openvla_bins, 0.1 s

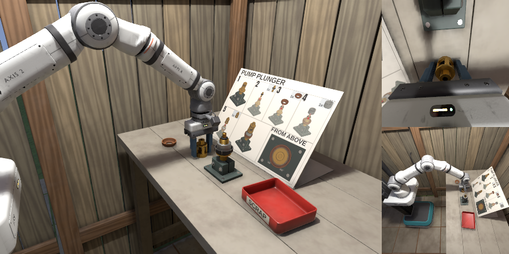R 37 86 934, 1 92 39, -84 22 -49, 52. Camera 463, -1 -92 -39

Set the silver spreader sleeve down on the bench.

128 125 127 129 132 129 121
